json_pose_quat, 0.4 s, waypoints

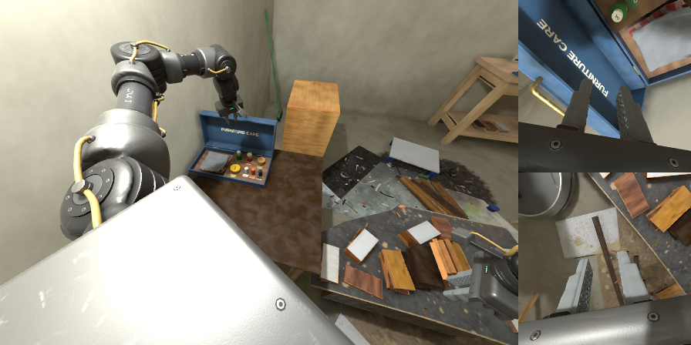R 452 -231 293, 0 -1 -100, 100 0 0, 29. L 533 648 296, 21 28 -94, -94 33 -11, 28. Head 44 50. Camera 106 54 765, 46 45 -77, 69 -72 0
{"right": {"position": [0.452, -0.231, 0.293], "rotation": [0.002, 0.706, 0.708, -0.003], "gripper": 0.029}, "left": {"position": [0.533, 0.648, 0.296], "rotation": [0.170, -0.577, 0.797, 0.051], "gripper": 0.028}, "head": [0.767, 0.872]}

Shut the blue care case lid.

{"left": {"position": [0.573, 0.661, 0.303], "rotation": [0.281, -0.724, 0.630, 0.015]}, "head": [0.765, 0.872]}
